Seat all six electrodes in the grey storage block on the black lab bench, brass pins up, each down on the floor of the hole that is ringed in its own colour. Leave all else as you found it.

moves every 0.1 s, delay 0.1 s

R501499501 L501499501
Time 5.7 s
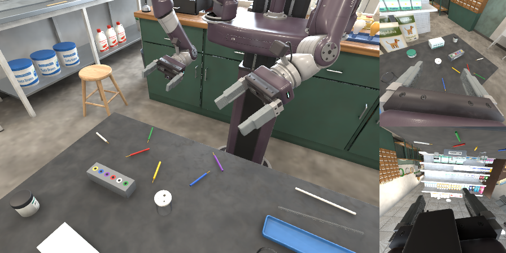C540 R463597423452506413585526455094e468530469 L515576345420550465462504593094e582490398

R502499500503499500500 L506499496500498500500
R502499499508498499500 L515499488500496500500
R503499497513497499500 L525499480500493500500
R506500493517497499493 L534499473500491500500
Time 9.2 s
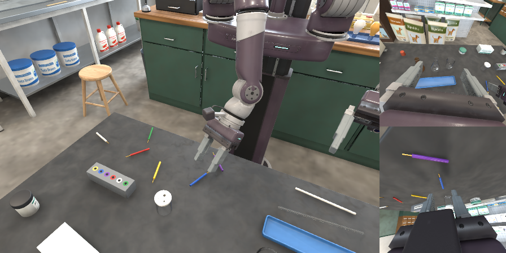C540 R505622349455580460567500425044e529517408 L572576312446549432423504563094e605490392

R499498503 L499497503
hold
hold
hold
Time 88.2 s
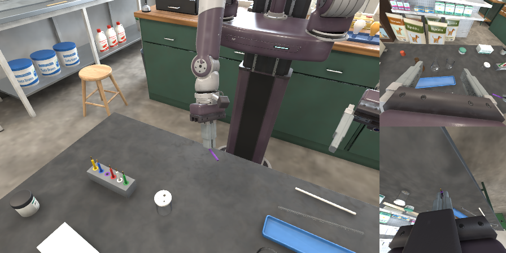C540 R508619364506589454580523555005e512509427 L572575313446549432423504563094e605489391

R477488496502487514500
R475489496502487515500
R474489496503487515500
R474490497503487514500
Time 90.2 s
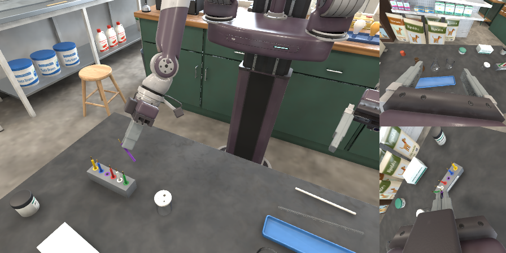C540 R451606351456575450461534586005e494509419 L572575313446549432423504563094e605489391

R481503495502487515500
R483504495502487514500
R485505495502487514500
R488506495502487514500
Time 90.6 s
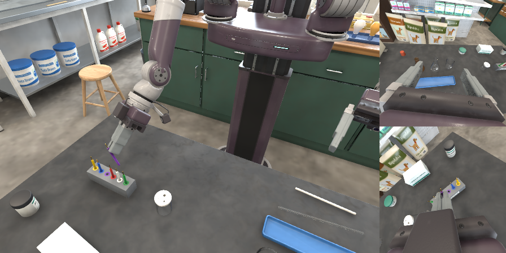C540 R442608348451567444439520577005e491516420 L572575313446549432423504563094e605489391

R490507495502487514500
R493506497502489512500
R496505498501492509500
R499502500500496505500
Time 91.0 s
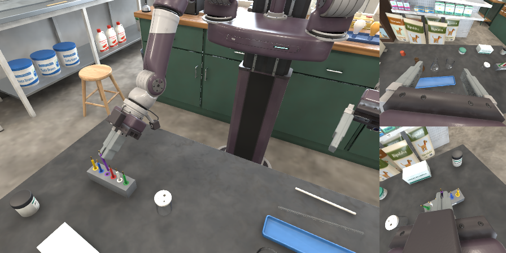C540 R437611346449559437424504565005e489523420 L572575313446549432423504563094e605489391

hold
hold
hold
hold
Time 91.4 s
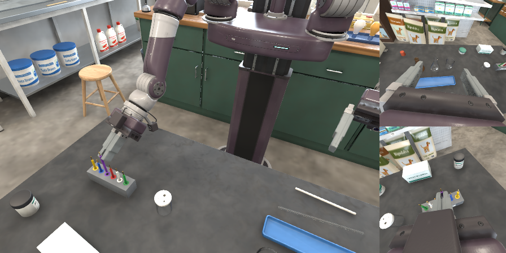C540 R437612346449557435422500562005e488525421 L572575313446549432423504563094e605489391

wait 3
R500499501
hold
R501502501
R501504500501500501500
R501504500
R501502501
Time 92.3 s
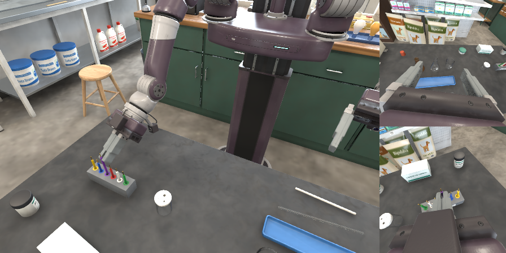C540 R437613345448557436422499562005e488526420 L572575313446549432423504563094e605489391

R501503502
R500503501
R500503501
R500504502
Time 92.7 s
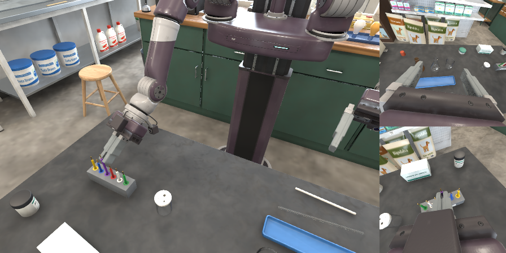C540 R437614345448557436422499562005e488527420 L572575313446549431423504563094e605489391

hold
hold
hold
R501504502
hold
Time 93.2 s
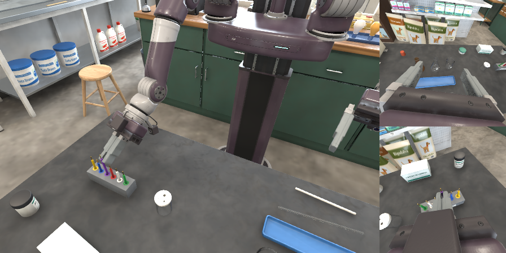C540 R437614345448556435422499562005e488528420 L572575313446549432423504563094e605489391

hold
hold
R500495501
R500492501
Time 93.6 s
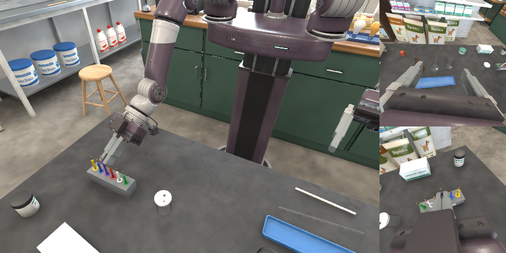C540 R437615345448557436422499562005e488528420 L572575313446549432423504563094e605489391

R497493498
R495497496
R496500497
R499500499
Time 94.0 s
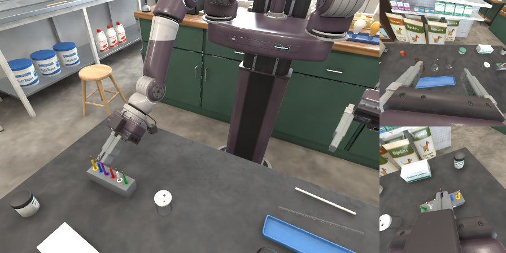C540 R436614344448557436422499562005e488527420 L572575313446549432423504563094e605489391

R500502501
R501503502
R500503502
R501504502
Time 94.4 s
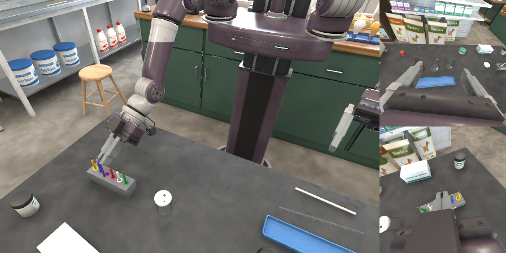C540 R436614344448556436422499562005e488528419 L572575313446549432423504563094e605489391

hold
hold
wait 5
R500501502
R501498502
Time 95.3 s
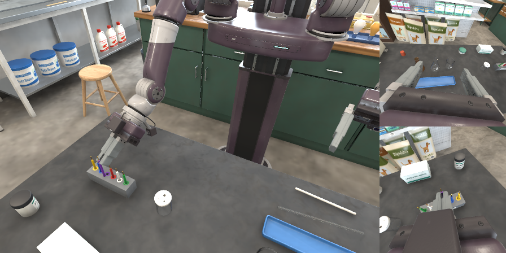C540 R436614344448556436422499562005e488529419 L572575313446549432423504563094e605489391

R503497505
R505496507
R504498505
R502501502
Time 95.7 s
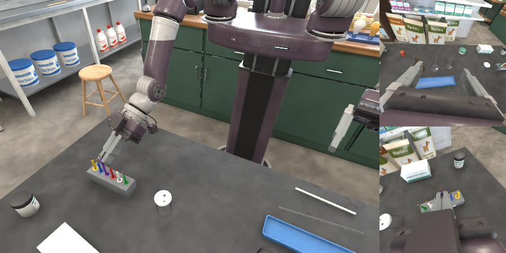C540 R437613345448557436422499562005e488526420 L572575313446549432423504563094e605489391

R500503501
R500503501
R500503501
hold
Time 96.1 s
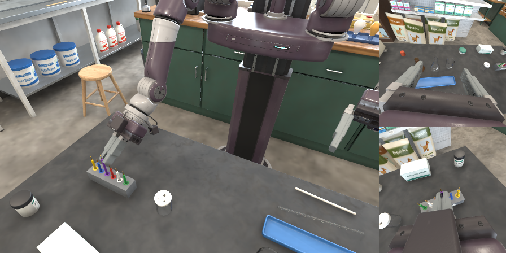C540 R437615345448557436422499562005e488527420 L572575313446549432423504563094e605489391

R500500501
hold
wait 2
R500503501
R500507501
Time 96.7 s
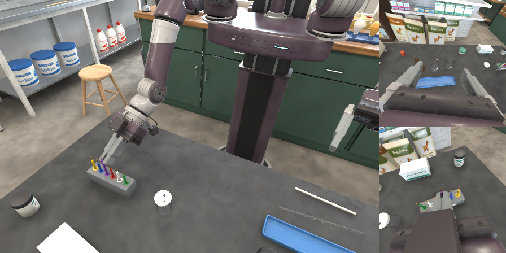C540 R437615345448557436422499562005e488528420 L572575313446549432423504563094e605489391

R500509501
R500509501
R501508502
R501506502
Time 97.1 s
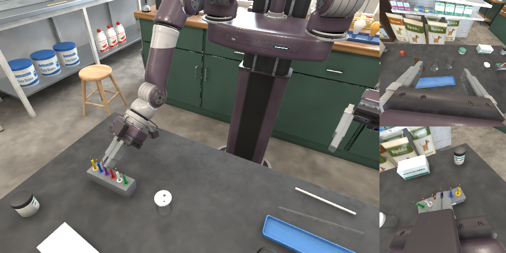C540 R437619345448557436422499562005e488532419 L572575313446549432423504563094e605489391

R501504501
R500502501
hold
R500500501500500500510
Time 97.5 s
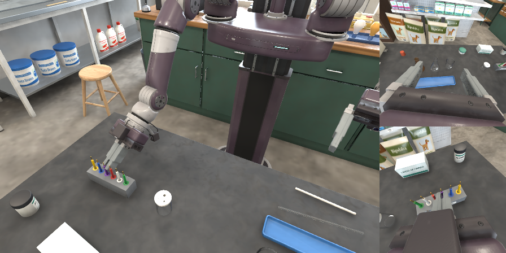C540 R437621345448557436422499562005e488534419 L572575313446549432423504563094e605489391

R500500501500500500507
hold
hold
hold
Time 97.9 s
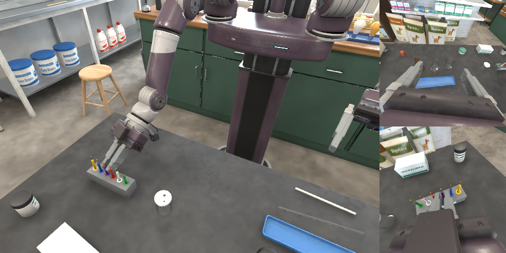C540 R437622345448557436422499562012e488534419 L572575313446549432423504563094e605489391

hold
R507491510
R515482519
R521473526501500499500
R523469529504500497516
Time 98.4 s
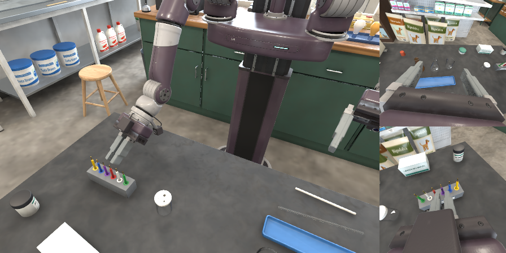C540 R441617350449557436422499562012e489528420 L571575313446549432423504563094e605489391

R523466530505500496500
R523466530505500496527e515455521 Le500501500
R523466530505500496500
R522466529506500495513
